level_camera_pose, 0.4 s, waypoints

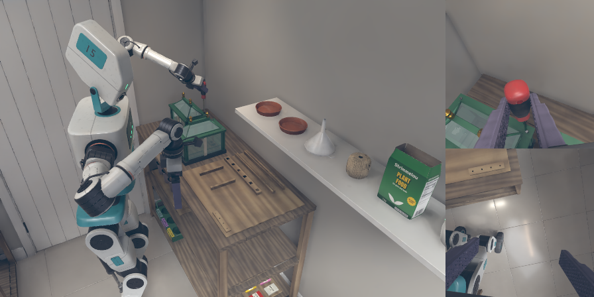R -162 817 934, 0 100 0, 15 0 -99, 128. L -114 832 1828, 36 68 64, 88 -1 -48, 32. Base. Camera 1159, 0 56 83, 100 0 0
R460704484500600500515500401128 L472708707536568564588499452032 B500500500

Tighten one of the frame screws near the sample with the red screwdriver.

R460704483 L472709707536568564588499452000
